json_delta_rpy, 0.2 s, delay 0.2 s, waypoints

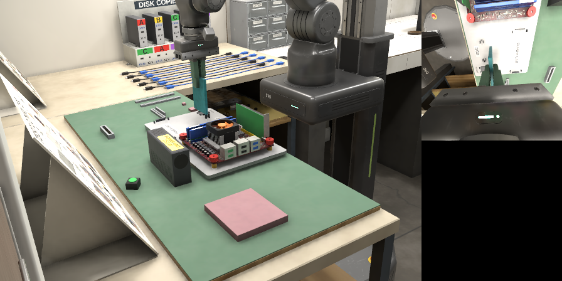R 436 -31 143, 0 0 -100, 100 0 0, 6. Base. Camera 966 997 483, -43 -80 -41, -87 50 -6

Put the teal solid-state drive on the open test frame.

{"arm": {"position": {"x": -28.4, "y": 13.5, "z": -13.3}, "rotation": {"roll": 0.1, "pitch": 0.4, "yaw": -0.2}, "grip": 0.00}, "base": {"forward": -0.1, "left": -0.5, "turn_left": 0.0}}
